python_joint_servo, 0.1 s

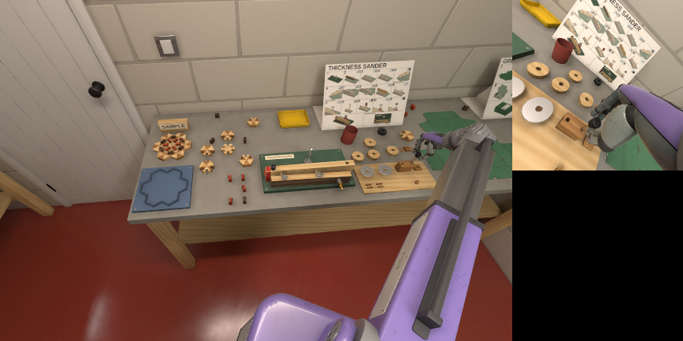R joints 21 87 269 29 -62 -54, 841 -214 109, -1 0 -100, 91 41 -1, 22, tips 15 28 122, 23 64 123, 6 66 123, -8 31 78, -18 32 70. Torso joints 696. Base. Camera 27 195 828, 57 20 -80, 33 -94 0
arm.servo_j([0.374, 1.510, 0.269, 0.505, -1.087, -0.938])
arm.gripper.move(0.022)
arm.move_thumb(0.015, 0.028, 0.122)
arm.move_index(0.023, 0.064, 0.123)
arm.move_middle(0.006, 0.066, 0.123)
arm.move_ring(-0.008, 0.031, 0.078)
arm.move_little(-0.018, 0.032, 0.070)
torso.move(0.696)
base.move(0.000, 0.000, 0.000)

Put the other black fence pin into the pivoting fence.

arm.gripper.move(0.013)
arm.move_thumb(0.015, 0.032, 0.122)
arm.move_index(0.023, 0.059, 0.122)
arm.move_middle(0.006, 0.061, 0.123)
arm.move_ring(-0.008, 0.031, 0.077)
arm.move_little(-0.018, 0.032, 0.071)
